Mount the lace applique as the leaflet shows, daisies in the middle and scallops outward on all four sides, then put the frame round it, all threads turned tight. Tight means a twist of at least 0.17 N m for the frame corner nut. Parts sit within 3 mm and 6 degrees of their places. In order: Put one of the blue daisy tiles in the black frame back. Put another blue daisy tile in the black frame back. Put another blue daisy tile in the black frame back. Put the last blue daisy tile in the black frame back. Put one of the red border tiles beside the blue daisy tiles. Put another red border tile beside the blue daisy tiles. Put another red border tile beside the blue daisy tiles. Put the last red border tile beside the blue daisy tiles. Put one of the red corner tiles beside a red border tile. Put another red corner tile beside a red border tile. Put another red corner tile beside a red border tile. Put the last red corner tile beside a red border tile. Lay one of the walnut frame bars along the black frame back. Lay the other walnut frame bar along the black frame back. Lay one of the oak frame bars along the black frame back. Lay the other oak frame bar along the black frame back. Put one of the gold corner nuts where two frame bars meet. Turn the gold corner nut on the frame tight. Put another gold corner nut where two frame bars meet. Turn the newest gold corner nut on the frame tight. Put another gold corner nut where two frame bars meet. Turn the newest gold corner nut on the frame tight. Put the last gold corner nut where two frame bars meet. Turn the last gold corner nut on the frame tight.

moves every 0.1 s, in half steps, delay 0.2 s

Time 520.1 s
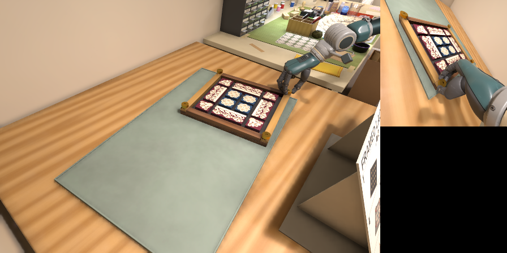C541 R593616435496600500400496505015t516532624i524561626m506564625r490541557l478542551e698546446

R502500500502580500500
R502500498502592500500
R502500498502606500500
R502500498502614500500e388544511
R501500496502606498500
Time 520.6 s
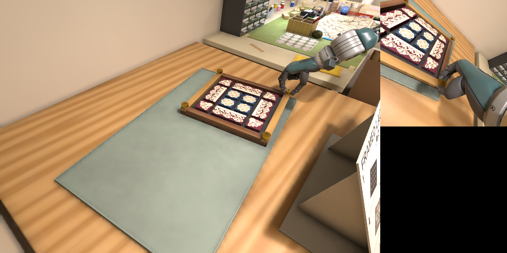C541 R593616435497600503430496572016t516532624i524561626m506564625r490542556l478542550e684554449

R503498496502566498500
R505498495502526498500
hold
hold
R503496496500488498500t499509497i499493497m500494498r500501500
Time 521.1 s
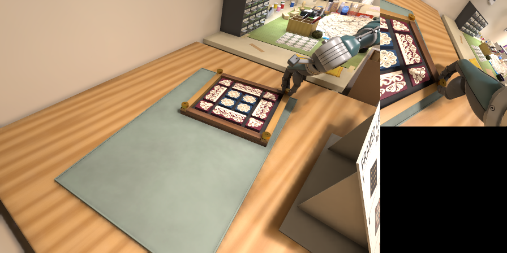C541 R592616435499600505486495599016t516532624i524561626m506564625r490542556l478542550e669560449

R504490497500472498500t500503499i500497499m500498499
R506482499500436500500t500499500i500501500m500501500r500499500
R506476501500402500500t499499500r500499500e611444497
R506482503500386500500t499499500i499501500m500502500
R502492502498386502500t500498500i499501500m500503500
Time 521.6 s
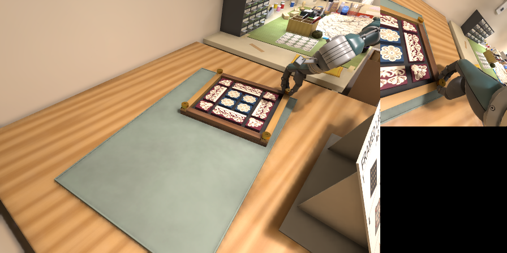C541 R593614435499600504455496589019t517530624i525564627m506565625r490542556l478542550e682554449

R500496500498402502500t500493500i500509499m500507500r500500503l500499503
R498494500501420504500t499494500i500509499m500504500r500499504
R498494500501430504500i500505499r500497504l501498506
R500496502500432502500r500499506l500499503
R500496502500434502500i500499500l501498503e502486502
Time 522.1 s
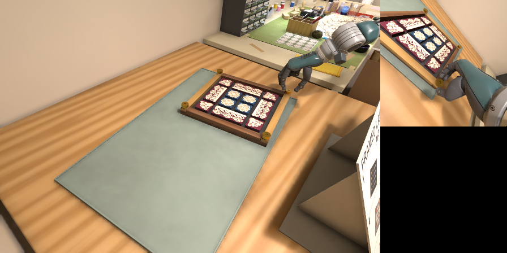C541 R594613436498600501404497528031t516525624i524570626m506571625r490541559l478541553e697547446

R500498500500436502500i500499500l501499503
R498496498500438502500r500500502
R500498498498432500500
R500498498498422500500r500500501l500500501
R499498496500414500500e440508516
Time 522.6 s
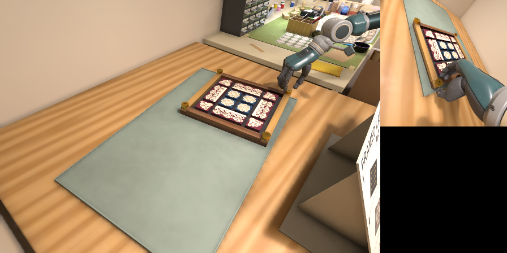C541 R594613437497600499407497464032t515524624i524571625m506571625r490540565l479539559e695545447

R497498496500404502500
R498498498500392502500
R499500496500384500500
R499498496500380498500e381510504
R497498496500380498500
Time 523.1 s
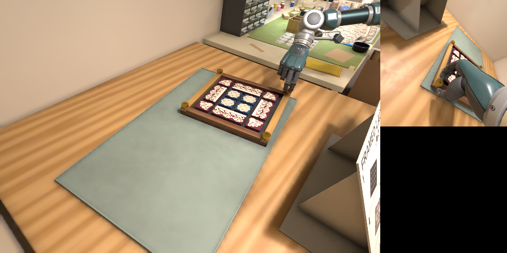C541 R593613437498600496469496405032t515524624i524571625m506571625r490540566l479539559e673549451

R498498498502384500500e396496492
R500500498502422500500
R502498498502468498500
hold
hold
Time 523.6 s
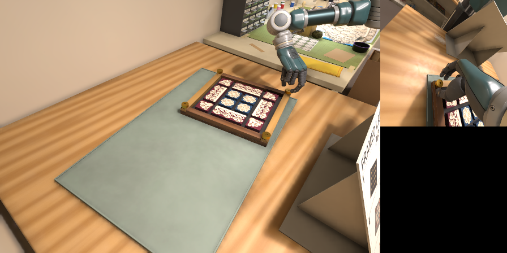C541 R593613437502600496555495416032t515524624i524571625m506571625r490540566l479539559e653549449

R500500498502500500500
hold
R502504498t500504500i500496500m500495500
R502518498
R502524498t500504500i500495500m500495500
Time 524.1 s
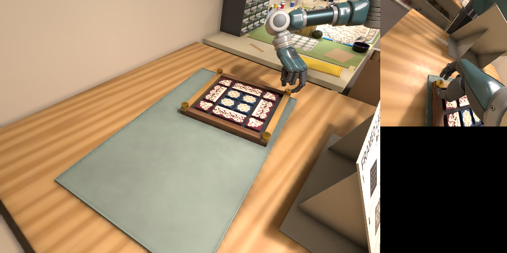C541 R593613437503600496556496417031t515524624i524570625m506570625r490540566l479539559e652549449

R499516496t500503500i500495500m500495500
Rt500503500i500495500m500500499
Rt500503500i499500500m500500499
R500498500500502500500t500503501i500501500
R500498500500508500500t500501500i500497500m500498500
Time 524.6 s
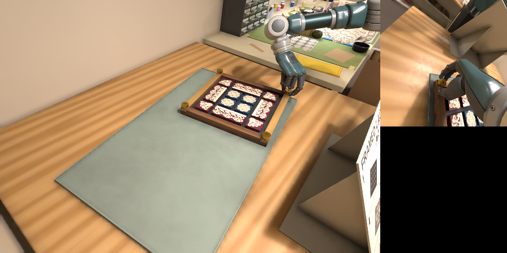C541 R593616437503600497556495417020t515529624i524564626m506565626r490540566l479539559e652551449

R502498498500518500500t500505498i500494499m500496499r500500498l500501499
R502498498500534502500t501506497m500495498r500500497l501500497
R502498498500556502500t501507497i499495498m500495498r500500497l501501497
R502498498500582500500t502508498i498495498r500500497e570496507
R500498498500602500500t502509498i498494498m500494498r500500497l501500498
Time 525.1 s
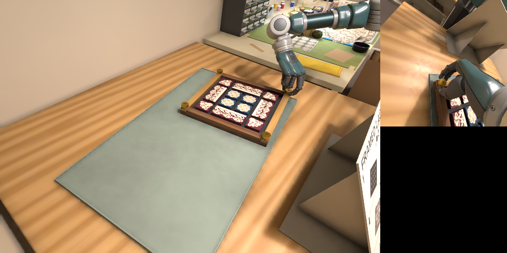C541 R593616437502600496539496408018t515531624i525563626m506565625r490540564l479539557e658552450

R500498498502612500500t501510498m499493498r500500497l500500498
R500498500502614502500t500510497i499493498r500500497l500500498
R500498500500614502500r500501497l500500498e603478488
R500498500500606502500m500493497l500501498
R500500500502588502500r500501498l500501498
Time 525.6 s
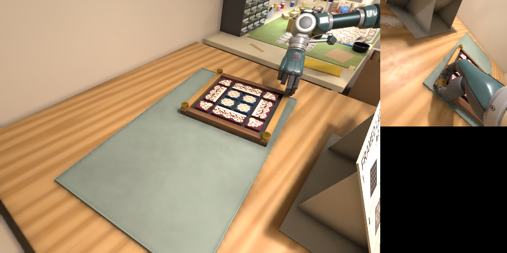C541 R594616436499600497446497416016t516533623i524563625m506565625r490540560l479540554e684548449

R498500502502574502500
R498500502502568502500
R500498502502564502500r499501499l500501499
R500500500502560502500
R500500500502558500500
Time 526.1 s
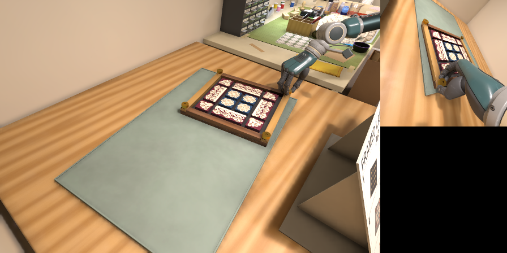C541 R594616436497600499403496475016t516533623i524563625m506565625r490541557l478541552e697545446

R500500500502560500500t499510497m500494498r500502499
R500500500502568500500
R500500500502574500500
R500500500504580499500
R500500500504592499500
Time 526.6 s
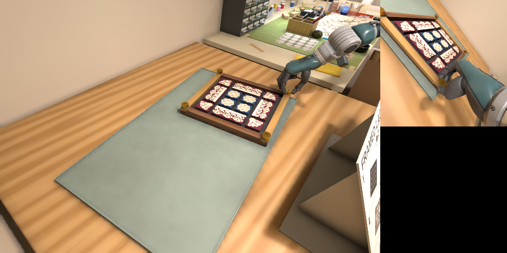C541 R593616435496600500405496532016t516532623i524563625m507565625r490543556l478542551e695547447

R498500500502606500500
R498500498502614500500e387542513
R500500498502604498500
R502498498502562498500
R504498497502522498500
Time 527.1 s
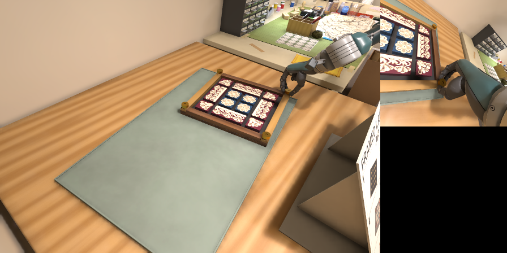C541 R593616435498600504467496594016t515532624i524562625m507564625r490543556l478542551e672557449

hold
hold
R504496497500490498500t500508498i499496499m500496499
R504492497500474498500t500502500i500499500m500499500
R504484499500436500500t500499500i500501500m500501500
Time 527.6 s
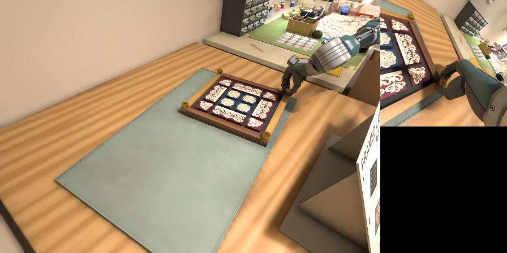C541 R593616435499600505485495599016t515532624i524562625m507564625r490543556l478542551e669558449

R504478501500400500500t499499500
R504482501500386500500t499499500i500501500m500502500
R502490498498386500500t499498500i500503500m500503500e601446483
R500496498498402502500t500495500i500506500m500504500r500499502l500499501
R498496500501420504500t500495500r500498506l501498505
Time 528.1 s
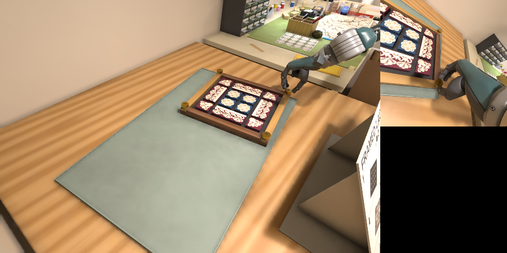C541 R594613436498600503430497571020t515529624i524563625m507566625r490543556l478542551e688551448

R500498498500430502500m500502500r500499504l500499504
R500496498498432502500i500502500r500499506l501498504
R500496500498436502500r500499505l501498503
R498496500500438502500t500499500r500498503l501499503
R498498498500438502500r500500502
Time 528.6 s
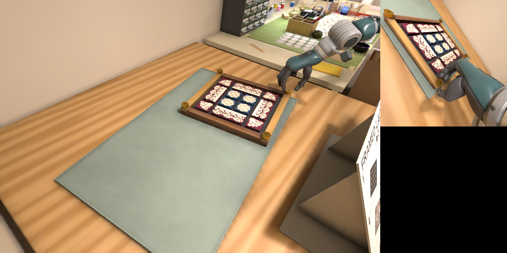C541 R594613436497600500400497498031t515524624i524570625m507570625r490541563l479539556e698544446

R498498498500432502500r500500501
R500498498500424500500r500500501l500501501e457502514
R499498496500416500500
R498498498500404500500
R497500496498392500500
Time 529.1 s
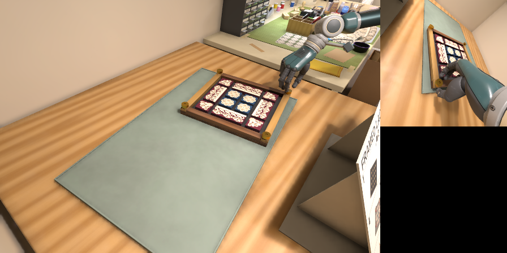C541 R594613437497600498421497439032t515523624i524571625m507570625r490540566l479539559e689545449

R497498496498384500500e390512511
R499498496500382500500
R499498496502382500500
R499500496502382500500e392502490
R500500498502416498500
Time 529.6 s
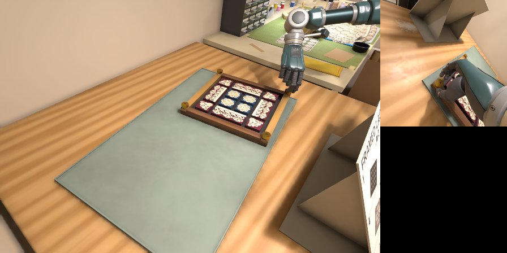C541 R593613437500600495510495401032t515523624i524571625m507570625r490540566l479539559e662549451

R500500498502464498500
R502500500502492500500
hold
Ri500499500m500499500
R500508498t500504500i500495500m500495500
